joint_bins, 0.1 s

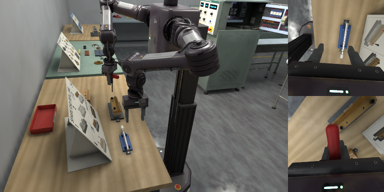R joints 104 31 -126 121 -60 -3 31, 360 -121 165, -1 -1 -100, 60 80 -1, 17. L joints 92 80 -115 134 -72 -15 51, 294 291 165, 0 -1 -100, 100 0 0, 64. Torso joints 900. Base. Camera 478 1036 725, -25 -83 -49, -96 26 4

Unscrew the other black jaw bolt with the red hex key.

126 138 132 131 121 125 89 1 124 105 130 126 129 126 149 148 127 128 128 128
